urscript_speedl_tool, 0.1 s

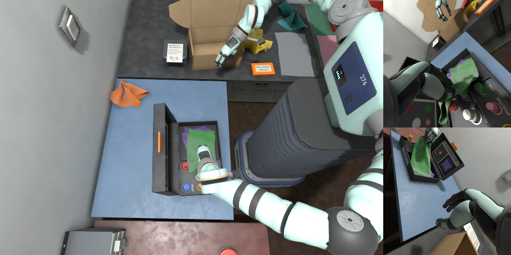R 152 708 594, -7 100 -5, -81 -9 -58, 28, tips 13 19 105, 18 60 105, 3 59 105. L 56 737 189, -1 100 5, 26 5 -96, 0, tips 13 -24 104, 17 -36 103, 4 -35 104. Base. Camera 870, 2 92 39, 100 -2 0

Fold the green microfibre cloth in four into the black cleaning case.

speedl(in_tool([0.000, 0.000, 0.000, 0.00, 0.00, 0.00]), a=5) # right
rq_move(167) # right
set_thumb([0.000, 0.000, 0.000]) # right
set_index([0.000, 0.000, 0.000]) # right
set_middle([0.000, 0.000, 0.000]) # right
speedl(in_tool([0.012, -0.038, 0.018, 0.00, 0.00, 0.00]), a=5) # left
rq_move(255) # left
set_thumb([0.000, 0.000, 0.000]) # left
set_index([0.000, 0.000, 0.000]) # left
set_middle([0.000, 0.000, 0.000]) # left
set_base([0.000, 0.000, 0.00])
